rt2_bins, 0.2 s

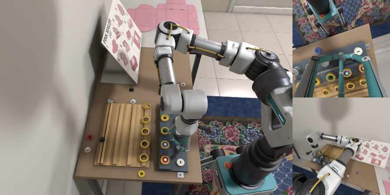R 436 -16 40, 0 0 -100, 86 51 0, 13, tips 0 -13 200, 11 7 199, -11 6 199. Camera 651 394 907, -10 -61 -79, -99 14 2

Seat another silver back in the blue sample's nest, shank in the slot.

0 132 124 137 128 128 125 219 128 122 128 132 130 128 124 131 128
